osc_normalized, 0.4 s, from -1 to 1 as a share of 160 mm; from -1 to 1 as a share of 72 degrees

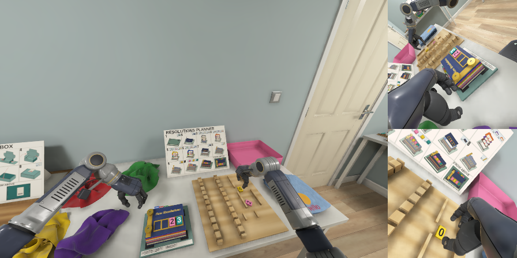R 581 -381 64, 0 0 -100, 100 -2 0, 23, tips 15 20 124, 15 74 126, 6 43 74, -10 40 66, -22 39 59. L 533 150 107, 0 0 -100, 18 98 0, 34, tips 15 -22 124, 23 -71 126, 6 -71 125, -10 -40 66, -22 -39 59. Base. Head -12 24. Camera 124 -20 618, 89 -19 -41, -21 -98 0

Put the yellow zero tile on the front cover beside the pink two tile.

[-0.006, 0.006, -0.190, 0.000, -0.004, -0.025, 0.52, 0.000, 0.000, 0.000, 0.000, 0.000, 0.000, 0.000, 0.000, 0.000, 0.000, 0.000, 0.000, 0.000, 0.000, 0.000, 0.000, 0.000, 0.000, 0.000, 0.000, 0.000, 0.29, 0.000, 0.000, 0.000, 0.000, 0.000, 0.000, 0.000, 0.000, 0.000, 0.000, 0.000, 0.000, 0.000, 0.000, 0.000, 0.000, 0.000, 0.000, 0.000, 0.000]
